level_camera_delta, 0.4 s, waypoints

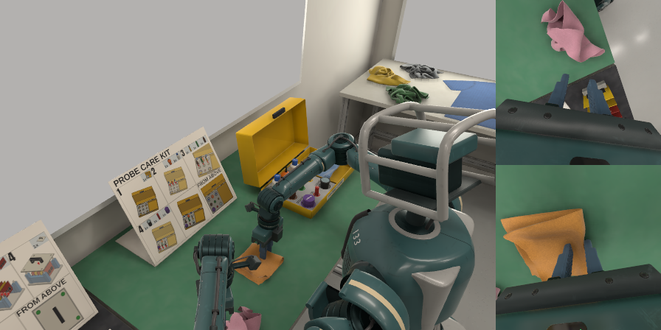R 59 940 898, -4 100 -3, 57 5 82, 21. L -63 782 557, -1 100 1, 23 1 -97, 33. Base. Camera 1753, 0 56 83, 100 0 0

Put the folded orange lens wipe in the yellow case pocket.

R496503494498500502486 L500500501501500500500 B500500500
